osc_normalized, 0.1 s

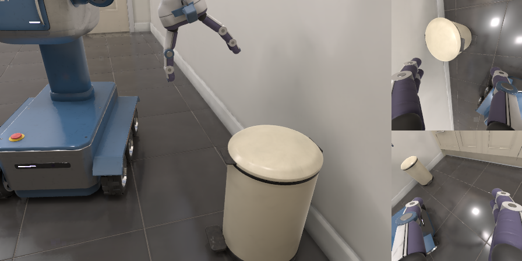R 620 -321 556, 33 77 -55, 80 -53 -28, 126, tips 0 -75 146, 12 74 147, -12 74 147. L 497 512 616, -10 36 -93, 16 -91 -37, 126, tips 0 75 146, 12 -74 147, -12 -74 147. Camera 1122 465 814, -86 5 -51, 5 100 1

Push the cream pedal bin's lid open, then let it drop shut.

done
